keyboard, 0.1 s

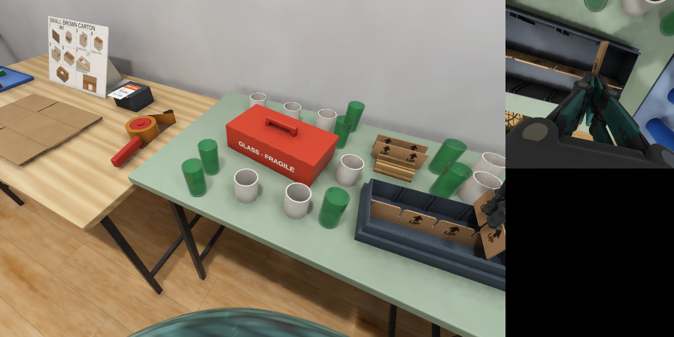R 463 379 260, 2 100 4, 92 0 -39, 2. Base. Camera 498, 0 70 71, 100 0 0

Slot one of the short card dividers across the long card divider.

> f2 x2
